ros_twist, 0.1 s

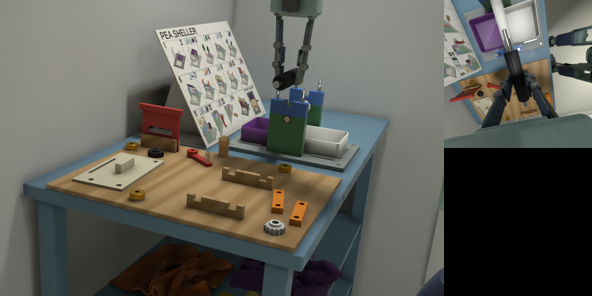R 430 -108 1070, 0 1 -100, -100 0 0, 30. Base. Camera 116 995 1262, 36 -88 -31, -91 -40 6

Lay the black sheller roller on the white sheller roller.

twist: {linear: {x: 0.018, y: -0.241, z: 0.057}, angular: {x: 0.04, y: 0.01, z: -0.04}}
gripper: {position: 0.000}
cmd_vel: {linear: {x: 0.000, y: 0.000}, angular: {z: 0.00}}
